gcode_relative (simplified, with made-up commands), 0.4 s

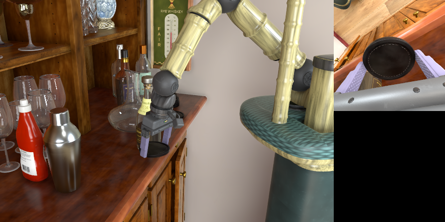R 60 517 74, 14 11 -98, -58 81 1, 98. Camera -823 741 540, 90 -27 -35, -28 -96 1

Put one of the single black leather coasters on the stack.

G91 G1 X36.2 Y-82.0 Z6.6 A-0.1 B0.1 C0.6 S95.8
